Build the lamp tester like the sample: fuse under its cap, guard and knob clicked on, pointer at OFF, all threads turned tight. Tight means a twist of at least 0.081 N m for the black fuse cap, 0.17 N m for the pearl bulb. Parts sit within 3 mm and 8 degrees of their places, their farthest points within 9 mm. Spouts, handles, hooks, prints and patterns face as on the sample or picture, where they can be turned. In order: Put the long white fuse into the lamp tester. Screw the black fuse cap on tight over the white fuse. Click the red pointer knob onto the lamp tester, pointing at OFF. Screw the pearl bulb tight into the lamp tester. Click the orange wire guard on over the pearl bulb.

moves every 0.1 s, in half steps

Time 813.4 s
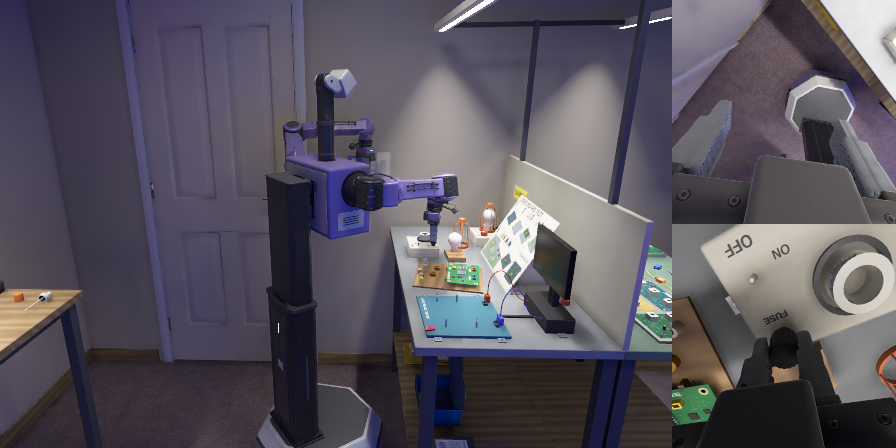C516 R604659731500600500528500596026e595582650 L534599800500600500553500415094e450548789

hold
hold
R500500500500512500494
R500500500500534500500
R500500500500560500500
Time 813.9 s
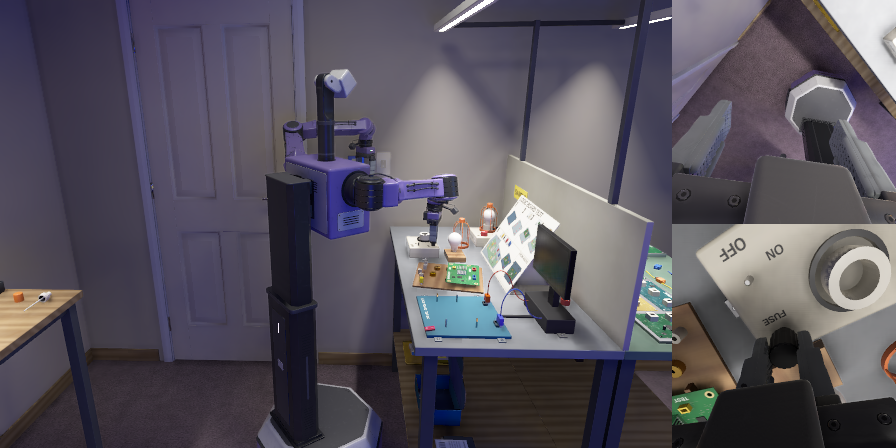C516 R604659731500600500538500592026e595582650 L534599800500600500553500415094e450548789

R500500500500584500500
R502502499500600500500
R502502499500608500500
R500502500500610500500
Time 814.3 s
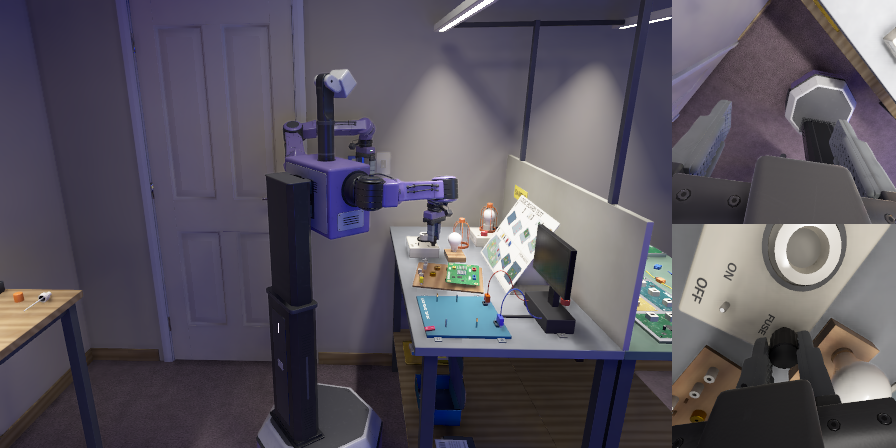C516 R604659731500600500583500556026e595584650 L533599800500600500553500415094e450548789

R500502500500610500500
R500502500500602500500
R499502498500586500500
R499502498500560500500
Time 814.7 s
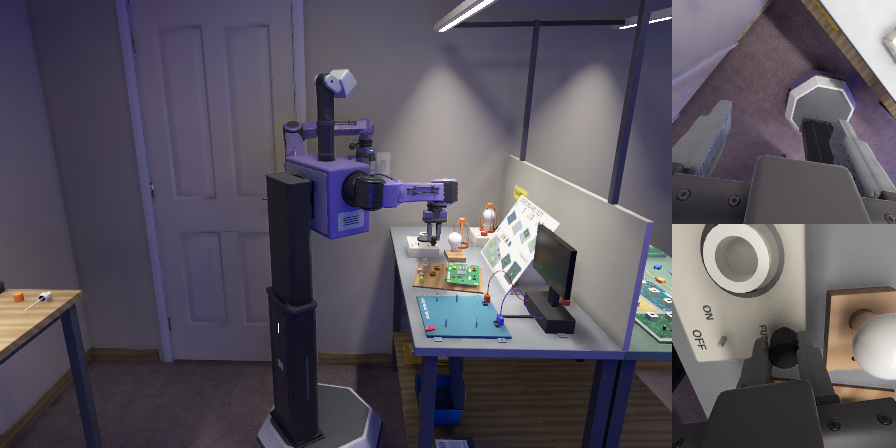C516 R604659731500600500600500502026e595586650 L534599800500600500553500415094e450548789

R499502498500534500500
hold
hold
hold
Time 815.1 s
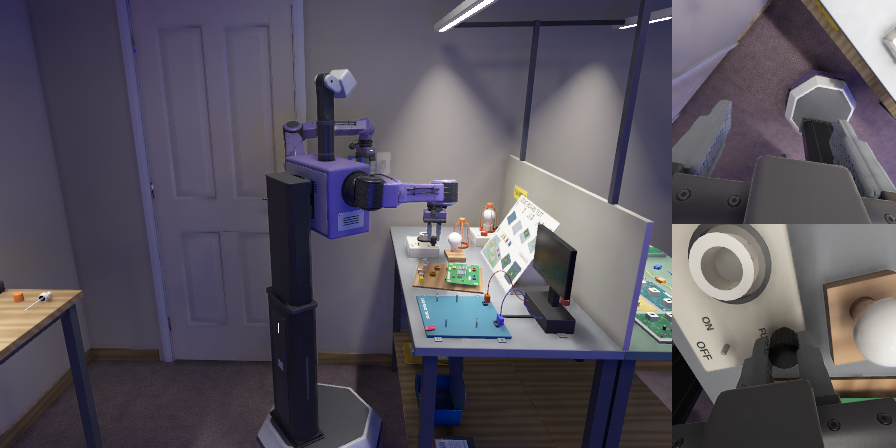C516 R604659731500600500600500492026e595586649 L533599800500600500553500415094e450548789

R499502498500476500510
R499500498500450500508
R499500498500420500500
R500498500500402500500
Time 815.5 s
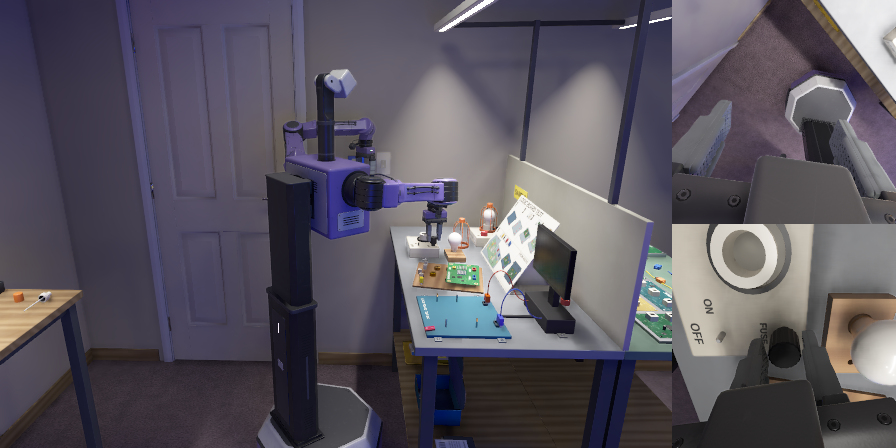C516 R604659731500600500598500522034e595586649 L534599800500600500553500415094e450548789

R500500500500392500500
R500500500500388500500
R500498500500388500500
R500498500500386500500
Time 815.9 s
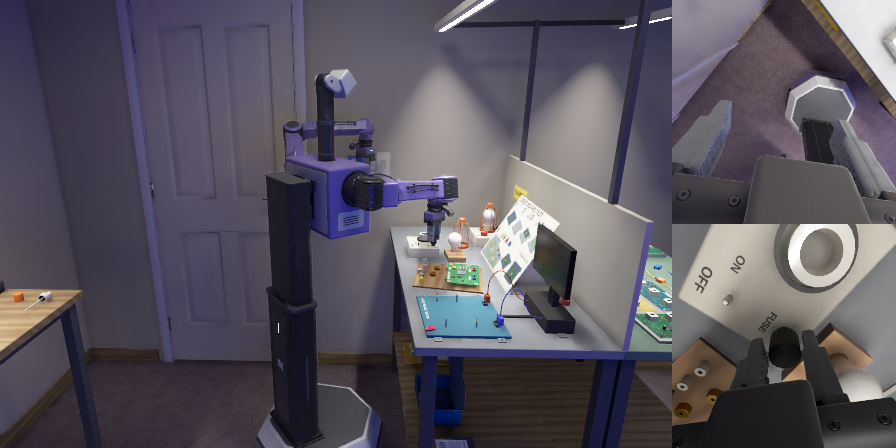C516 R604659731500600500570500572034e595584650 L534599800500600500553500415094e450548789

R500498500500386500500
R500500500499390498500
R500498500500404500500
R500500500500424500500
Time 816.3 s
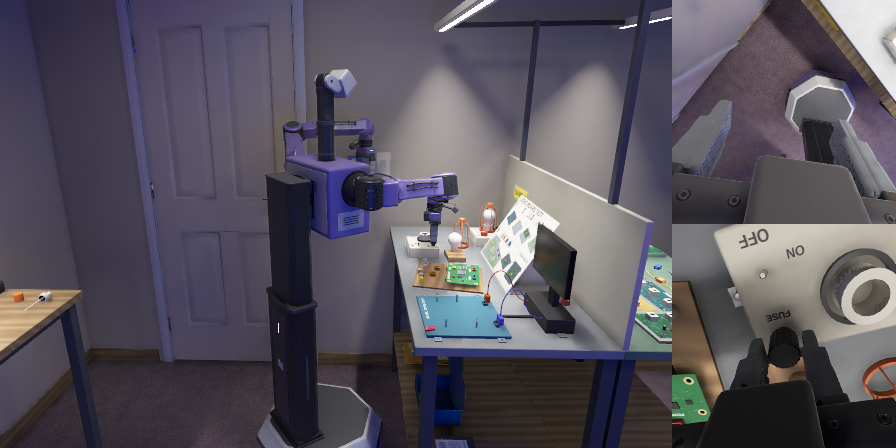C516 R604659731500600500507500600034e595582651 L534599800500600500553500415094e450548789

R500500500500452500500
hold
hold
hold
hold
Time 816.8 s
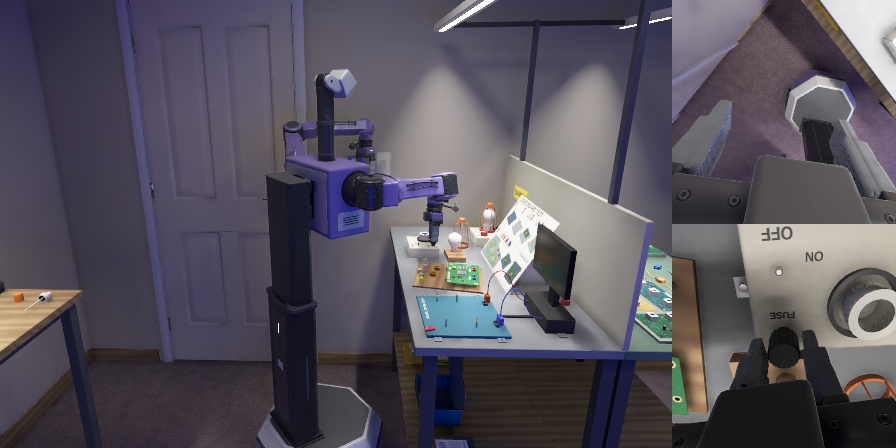C516 R604659731500600500491500600034e595581651 L534599800500600500553500415094e450548789

R500500500500500500486
hold
hold
R500500500
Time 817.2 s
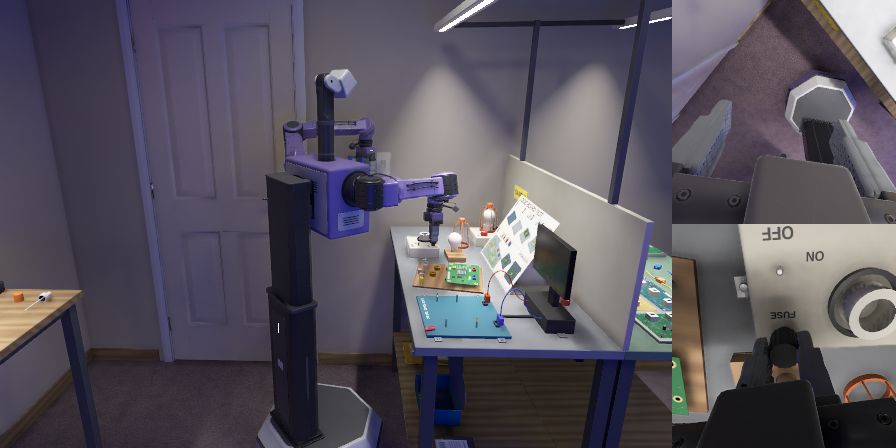C516 R604659731500600500491500600026e595581651 L534599800500600500553500415094e450548789

R500500500500512500500
R500500500500534500493
R500500500500562500504
R500500500500588500500
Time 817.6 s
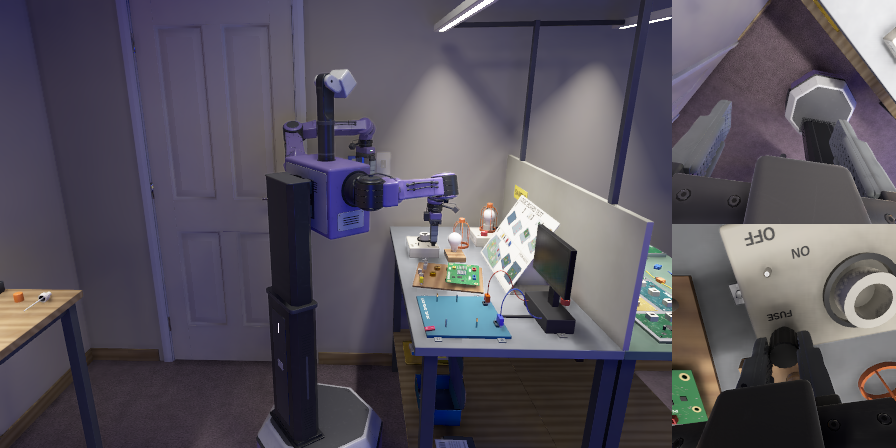C516 R604659731500600500508500600026e595581651 L534599800500600500553500415094e450548789

R500500500500604500500
R500500500500610500500
R500500500500612500500
R500500500502618499500
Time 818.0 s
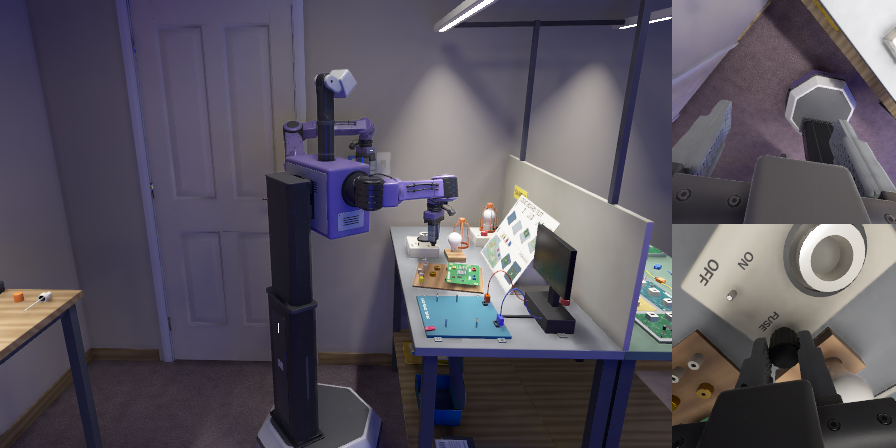C516 R604659731500600500569500573028e595583650 L533599800500600500553500415094e450548789

R500500500500620500500
R500500500502618499500
R500500500503608500500
R500500497502594499500
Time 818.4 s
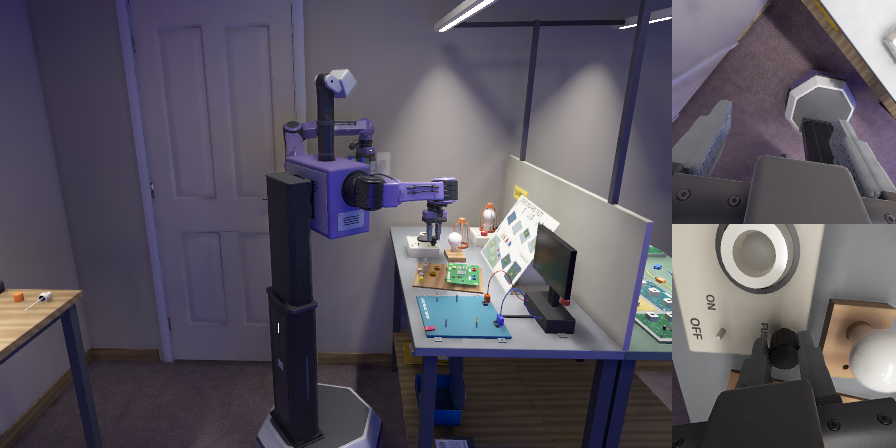C516 R604659731500600500599500516027e595585650 L534599800500600500553500415094e450548789

R500500497500568500500
R500500497500538500500
R499500498
hold
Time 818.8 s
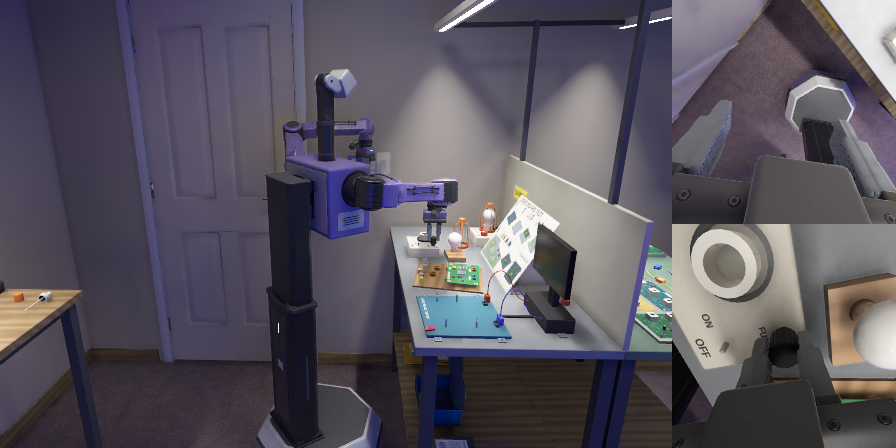C516 R604659731500600500600500495027e595586650 L534599800500600500553500415094e450548789

hold
R499500498500504500513
hold
R500498500
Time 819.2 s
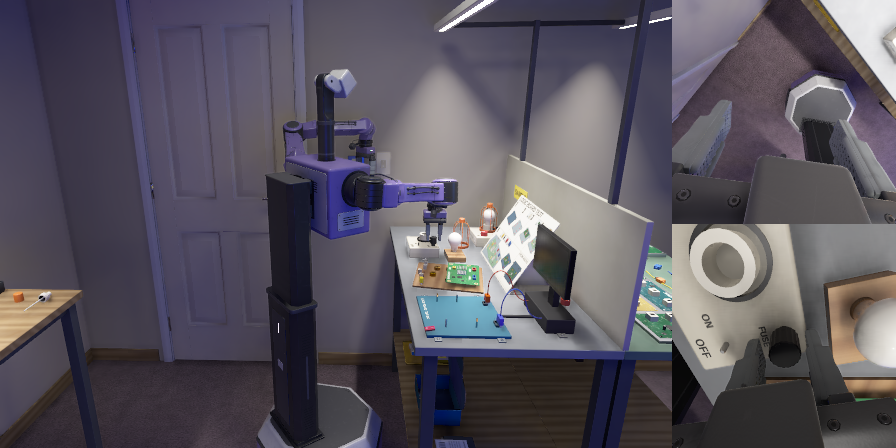C516 R604659731500600500600500494039e595586649 L534599800500600500553500415094e450548789

R500486500
R500468500500502500500
R500438497
R501412494500504500500
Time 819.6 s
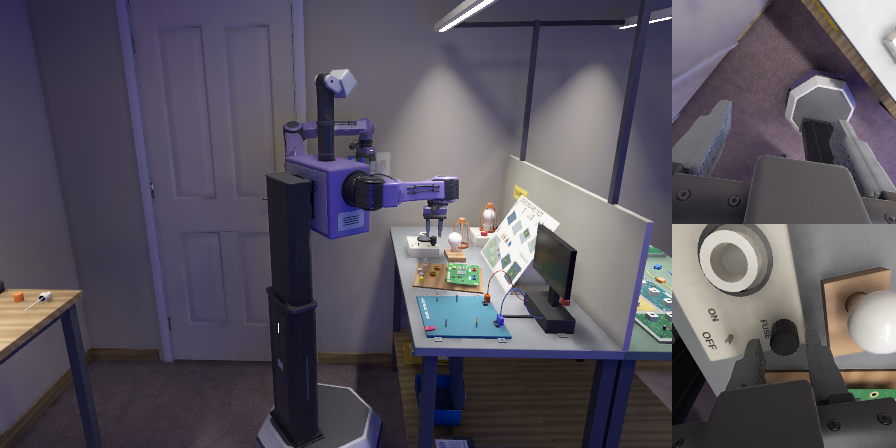C516 R604653731500600500600500493039e595584649 L534599800500600500553500415094e450548789

R506390478500508500500
R511382457500514500500
R519386431500522500500e520448430
R524398412500528500500
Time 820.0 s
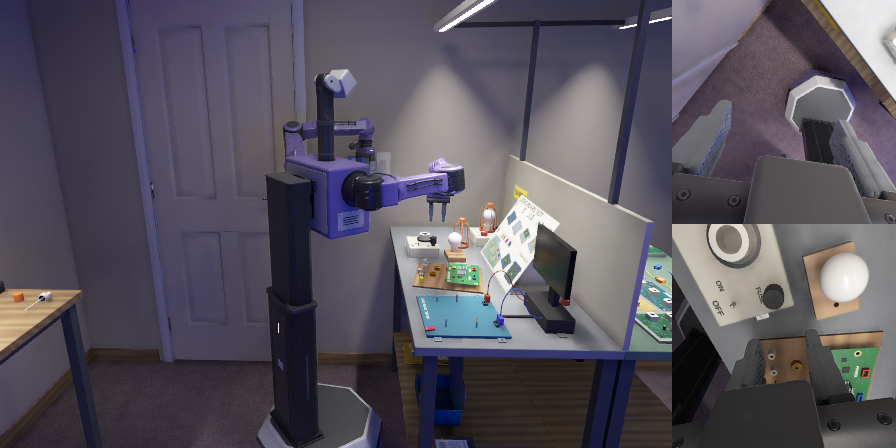C516 R606633723500600500599500484039e598574641 L533599800500600500553500415094e450548789

R530412396500532500500
R532424386498536501500
R535434379498538501500
R534442375498540501500
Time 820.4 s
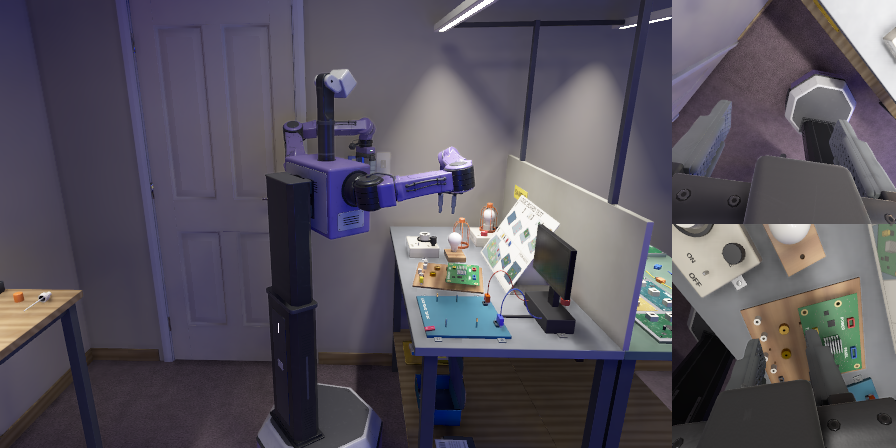C516 R611621707501600501594500466039e600568623 L534599800500600500553500415094e450548789

R536448374498542501500
R534450372498542501500
R536450371498542501500
R534448372498542501500
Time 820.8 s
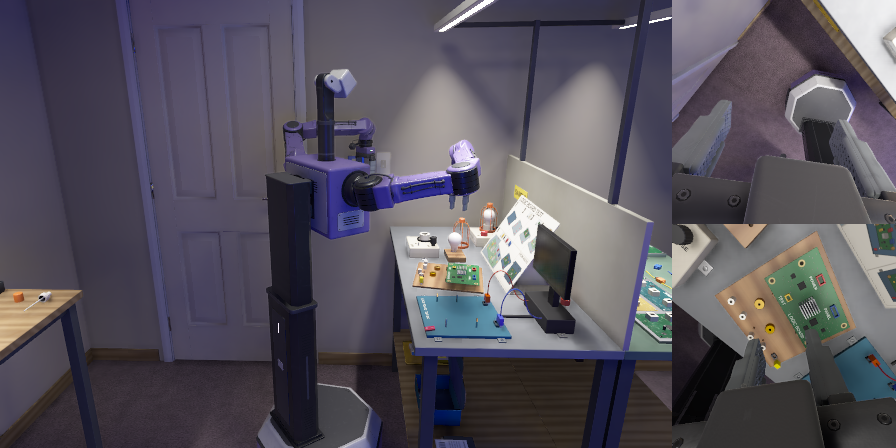C516 R618611683500600501581500442039e598565604 L534599800500600500553500415094e450548789

R536448374498542501500
R536448374498540501500
R535452379498538501500
R530456390498536501500
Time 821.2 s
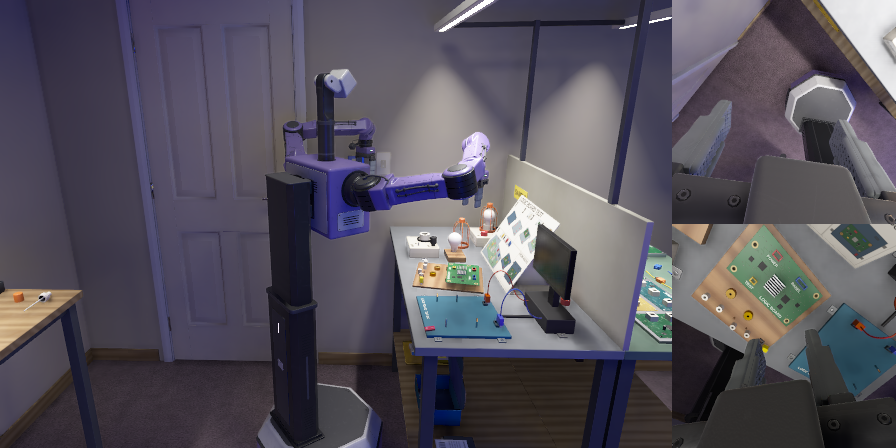C516 R624602662500600501566500425039e592564588 L534599800500600500553500415094e450548789

R523466413498528501500
R517476440498520501500
R511488467
hold
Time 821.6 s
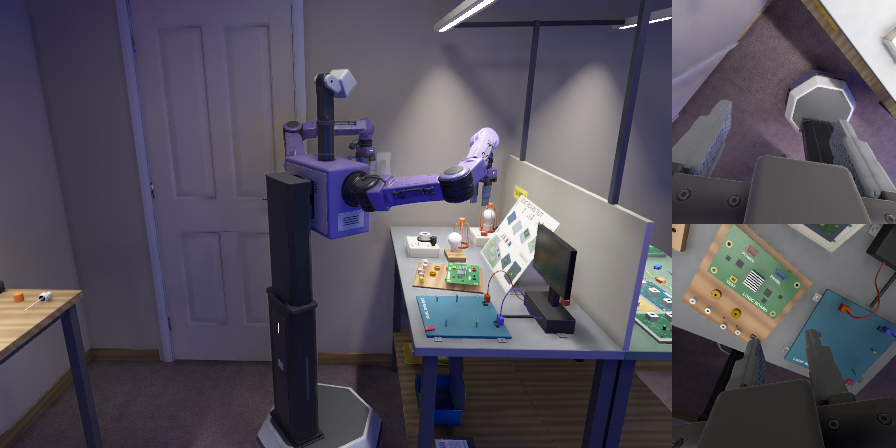C516 R627598652500600500557501418039e588565581 L533599800500600500553500415094e450548789

hold
hold
hold
hold
B498500505
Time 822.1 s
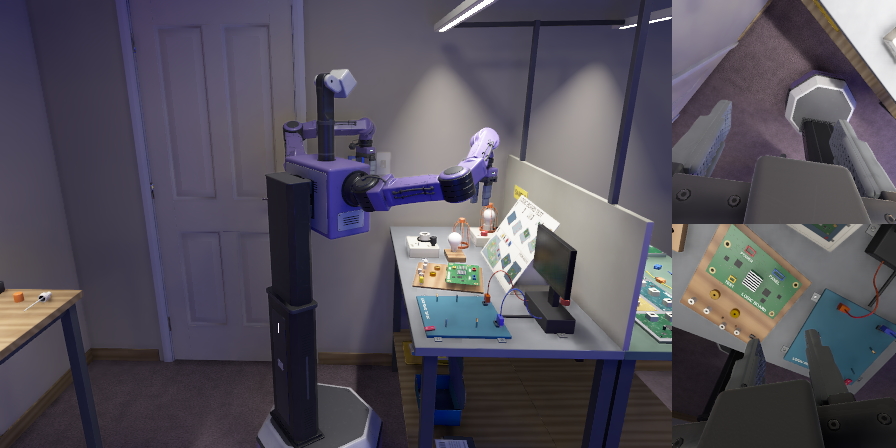C516 R627598652500600500557500418039e588565581 L534599800500600500553500415094e450548789

B493500515
B488500527
L493498500 B483499538
R493496500 B478499548
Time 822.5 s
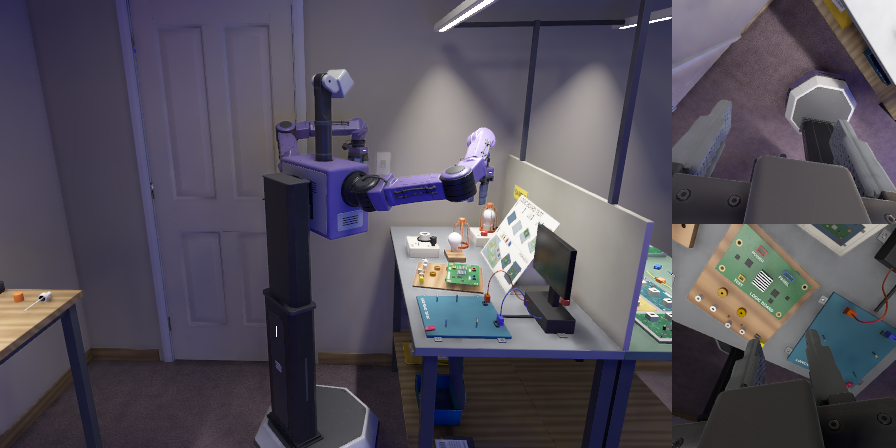C516 R624599659499600500562500421039e589565586 L522599801500600500559500419094e439548784

B474499557
R497498502 L494500499 B471498564
B468498571
B465498576
